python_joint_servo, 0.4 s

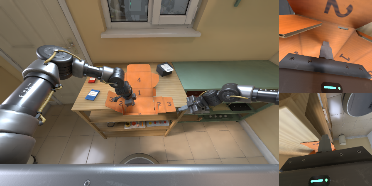R joints 89 61 -122 108 -30 10 44, 464 -297 12, 11 56 -82, -99 3 -11, 0. L joints 93 13 -118 100 -48 -9 88, 515 46 17, 15 -23 -96, 99 6 14, 0. Torso joints 730. Base. Head 0 50. Camera 124 0 601, 64 0 -76, 0 -100 0
right.servo_j([1.555, 1.063, -2.133, 1.882, -0.525, 0.174, 0.772])
right.gripper.move(0.000)
left.servo_j([1.625, 0.220, -2.067, 1.745, -0.838, -0.163, 1.528])
left.gripper.move(0.000)
torso.move(0.730)
base.move(0.000, 0.000, 0.000)
head.move(0.000, 0.873)

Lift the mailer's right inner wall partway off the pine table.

right.servo_j([1.524, 1.000, -2.098, 1.908, -0.518, 0.105, 0.835])
left.servo_j([1.602, 0.218, -2.076, 1.723, -0.824, -0.159, 1.508])
head.move(0.001, 0.873)
